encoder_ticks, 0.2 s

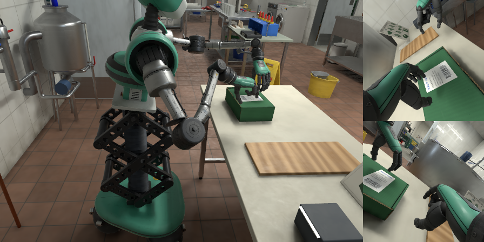R joints 32 43 -34 139 9 -87 52, 484 -141 935, 35 0 -94, 94 -1 35, 39, tips 15 10 124, 15 85 125, 6 44 74, -10 41 66, -21 39 60. L joints 83 24 -65 61 99 -77 -56, 607 63 906, -1 0 -100, -6 100 0, 57, tips 13 -11 124, 21 -83 126, 4 -84 126, -12 -83 121, -27 -84 109. Torso joints 215. Base. Camera 27 -1144 1402, 14 86 -49, 99 -14 3
2417,2533,1662,3627,2145,1058,2641,39,15,10,124,15,85,125,6,44,74,-10,41,66,-21,39,60,2994,2325,1305,2741,3172,1172,1409,57,13,-11,124,21,-83,126,4,-84,126,-12,-83,121,-27,-84,109,215,0,0,2048

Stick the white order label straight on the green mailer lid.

2416,2533,1661,3627,2144,1058,2641,40,15,11,124,15,85,125,6,44,74,-10,41,66,-22,40,59,2988,2397,1335,2776,3189,1129,1383,61,15,-9,124,21,-84,126,4,-85,125,-12,-84,121,-27,-87,109,215,0,0,2048
